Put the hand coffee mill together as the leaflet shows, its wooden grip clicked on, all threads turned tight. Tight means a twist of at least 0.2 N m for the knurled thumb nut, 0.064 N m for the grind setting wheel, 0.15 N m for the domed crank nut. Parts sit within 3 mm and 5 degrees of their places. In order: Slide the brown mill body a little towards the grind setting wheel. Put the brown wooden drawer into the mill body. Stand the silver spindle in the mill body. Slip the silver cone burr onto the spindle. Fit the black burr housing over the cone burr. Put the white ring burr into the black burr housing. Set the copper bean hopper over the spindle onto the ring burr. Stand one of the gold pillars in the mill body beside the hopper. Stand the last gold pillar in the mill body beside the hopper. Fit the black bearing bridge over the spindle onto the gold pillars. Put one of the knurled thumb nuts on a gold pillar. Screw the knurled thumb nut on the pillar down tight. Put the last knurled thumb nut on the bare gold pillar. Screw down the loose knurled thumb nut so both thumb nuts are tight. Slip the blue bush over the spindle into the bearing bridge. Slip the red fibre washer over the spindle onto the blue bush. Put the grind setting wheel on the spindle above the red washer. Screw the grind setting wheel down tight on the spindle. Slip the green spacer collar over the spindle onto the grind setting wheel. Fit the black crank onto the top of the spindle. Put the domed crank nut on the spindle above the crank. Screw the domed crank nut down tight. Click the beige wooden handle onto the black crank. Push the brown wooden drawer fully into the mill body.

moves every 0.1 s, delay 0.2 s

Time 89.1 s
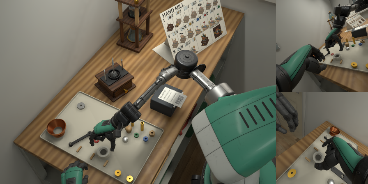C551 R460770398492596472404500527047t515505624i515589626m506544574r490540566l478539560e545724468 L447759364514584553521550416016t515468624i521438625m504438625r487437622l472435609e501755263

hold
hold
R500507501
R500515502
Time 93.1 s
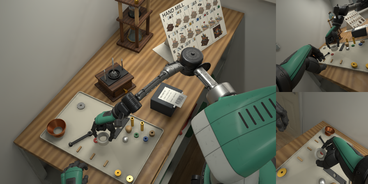C551 R461763412492596472404500527030t515516624i514578625m506545563r490541557l479541552e556722474 L447759364514584553521550416016t515468624i521438625m504438625r487437622l472435609e501755263

R504473553500499500500
R504473552
R504473552500499500500
R504474552500499500500e514494503
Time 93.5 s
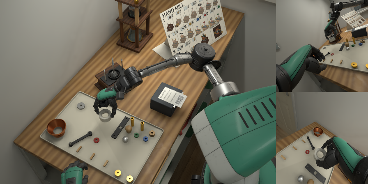C551 R463751437492596472403500526030t515516624i514578625m506545563r490543556l478541551e567721478 L447759364514584553521550416016t515468624i521438625m504438625r487437622l472435609e501755263

R504474552500499500500
R504473552500499500500
R504474552
R504473552501499500500
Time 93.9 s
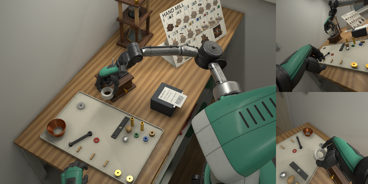C551 R465742455493595471403500524030t515516624i514578625m506545563r490543556l478541551e572720478 L447759364514584553521550416016t515468624i521438625m504438625r487437622l472435609e501755263

R504474552501499500500
R504475551
R504480551500499500500
R504489547
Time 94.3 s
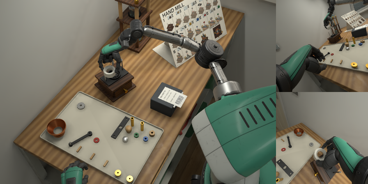C551 R466731477493596471403500523030t515516624i514578625m506545563r490543556l478541551e569718478 L447759364514584553521550416016t515468624i521438625m504438625r487437622l472435609e501755263

R502508531e497497500
R500526514
R500536505
R500537501
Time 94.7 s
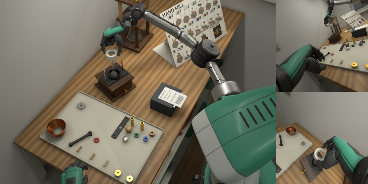C551 R467733493494596471402500522030t515516624i514578625m506545563r490543556l478541551e568717477 L447760364514584553521550416016t515468624i521438625m504438625r487437622l472435609e501756263

R501538500
R501536499
R500531499
R500524500
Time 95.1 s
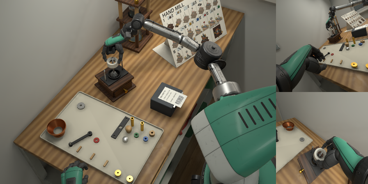C551 R468748493493596471403500522030t515516624i514578625m506545563r490543556l478541551e572723479 L447759364514584553521550416016t515468624i521438625m504438625r487437622l472435609e501755263

R500516500
R501509500
hold
hold
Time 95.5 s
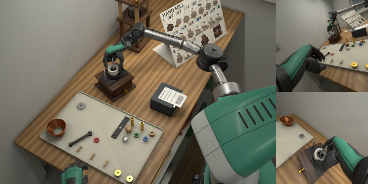C551 R467755493493596471403500522030t515516624i514578625m506545563r490543556l478542551e573725479 L447759364514584553521550416016t515468624i521438625m504438625r487437622l472435609e501755263

hold
R501501500
R501503499
R502505499500500501500
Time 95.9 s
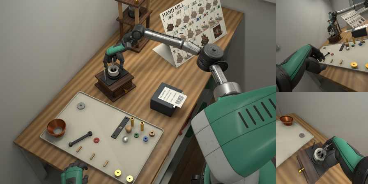C551 R468756493493596471403500522030t515516624i514578625m506545563r490543556l478541551e573725479 L447759364514584553521550416016t515468624i521438625m504438625r487437622l472435609e501755263

R501505499
R501505500
R500505500
R500505500
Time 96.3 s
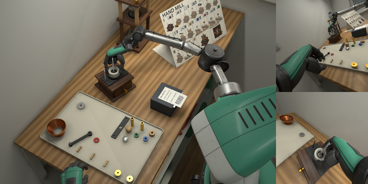C551 R468759493493596471403499522030t515516624i514578625m506545563r490543556l478541551e574726480 L447759364514584553521550416016t515468624i521438625m504438625r487437622l472435609e501755263

R500505499
R501504500
R501503500
hold
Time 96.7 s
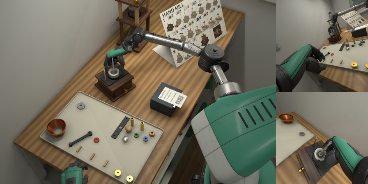C551 R468760493492596471403499522030t515516624i514578625m506545563r490543556l478541551e575726480 L447759364514584553521550416016t515468624i521438625m504438625r487437622l472435609e501755263

R500501500t500522495i503477495
hold
R500500500
hold
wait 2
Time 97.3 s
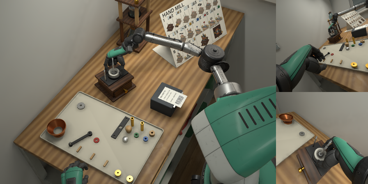C551 R468760493493596471403499522030t514516624i515578625m506545563r490543556l478541551e575727480 L447759364514584553521550416016t515468624i521438625m504438625r487437622l472435609e501755263

R500499500
hold
hold
hold
